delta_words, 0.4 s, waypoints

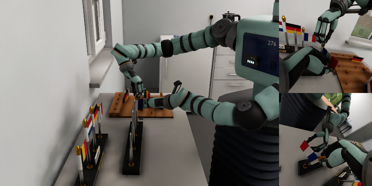R -18 422 996, 0 100 1, 61 1 -79, 9, tips 12 29 104, 20 50 105, 5 50 105. L 49 473 1007, -15 53 84, 98 0 18, 13, tips 13 -26 105, 18 -52 105, 4 -52 105. Base. Camera 589, 0 38 92, 100 1 0

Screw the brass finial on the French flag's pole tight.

R left 1 down 3 cw 50 tipleft 1 close 9t503516495i499492497m500493497 L right 0 open 1t500499500i500500500m500500500 B500500500
